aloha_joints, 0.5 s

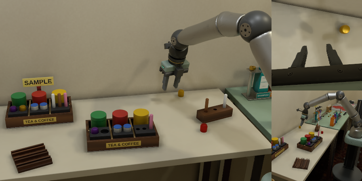R joints 67 36 -3 82 1 50 7, 272 -597 904, 7 -21 -97, -97 -25 -1, 45. Torso joints 420. Camera 745 754 1573, -21 -87 -44, -97 23 2
[1.164, 0.629, -0.046, 1.425, 0.014, 0.864, 0.115, 0.41, 0.420]

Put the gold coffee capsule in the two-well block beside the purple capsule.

[1.293, 0.771, -0.063, 1.213, 0.045, 0.996, 0.021, 0.41, 0.420]
